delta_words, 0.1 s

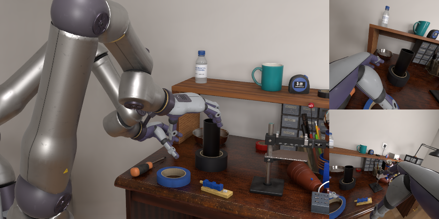R 73 360 1108, 19 85 49, 88 -37 29, 106, tips 16 -12 136, 28 115 137, 6 116 138, -18 116 134. L 39 519 1384, 75 66 1, -7 9 -99, 106, tips 19 25 131, 30 -125 133, 5 -130 136, -19 -129 130. Camera 617, 0 27 96, 100 0 0

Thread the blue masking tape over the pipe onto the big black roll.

R right 0 tipaway 0 L left 37 down 6 near 30 tipaway 1 cw 5 tipleft 1t500501500i500500500m500500500r500499500
